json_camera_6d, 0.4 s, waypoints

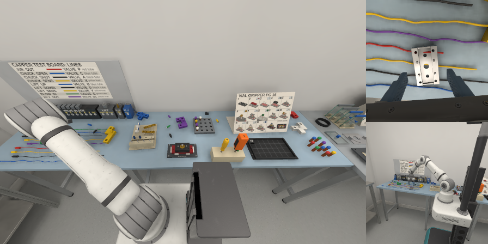R -682 157 783, 0 69 72, 98 -13 13, 72. Base. Head -90 46. Camera 737, 0 -70 -72
{"arm": {"position": [-0.682, 0.157, 0.783], "rotation": [-0.187, -0.706, 0.683, 0.982, -0.134, 0.130], "gripper": 0.072}, "base": [0.000, 0.000, 0.000], "head": [-1.571, 0.800]}

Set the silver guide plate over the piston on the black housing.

{"arm": {"position": [-0.684, 0.191, 0.817], "rotation": [-0.201, -0.705, 0.680, 0.980, -0.146, 0.138], "gripper": 0.072}, "base": [0.000, 0.000, 0.000], "head": [-1.569, 0.800]}
